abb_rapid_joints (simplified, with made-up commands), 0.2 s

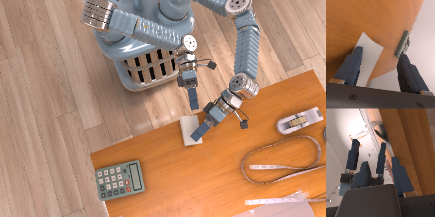R joints -26 35 20 108 -120 74 -139, 612 12 781, 97 -20 -15, -12 19 -98, 37. L joints 12 54 58 57 -22 50 -136, 711 -18 791, 35 -79 -50, 20 -45 87, 58. Torso joints 238. Camera 785 -173 1704, -22 8 -97, 36 93 0
T_ROB_R: MoveAbsJ [-25.8,34.6,19.6,108.5,-120.5,73.9,-139.1], v10, fine, tool0;
T_ROB_R: g_MoveTo 36.8;
T_ROB_L: MoveAbsJ [12.4,54.4,58.1,56.8,-21.5,50.3,-135.9], v10, fine, tool0;
T_ROB_L: g_MoveTo 58.3;
Set_torso [238.5];

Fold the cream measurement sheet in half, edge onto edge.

T_ROB_R: MoveAbsJ [-23.6,32.2,21.3,111.9,-123.9,76.0,-118.0], v100, fine, tool0;
T_ROB_R: g_MoveTo 49.6;
T_ROB_L: MoveAbsJ [12.4,54.6,57.9,56.8,-21.7,50.3,-136.0], v20, fine, tool0;
T_ROB_L: g_MoveTo 59.0;
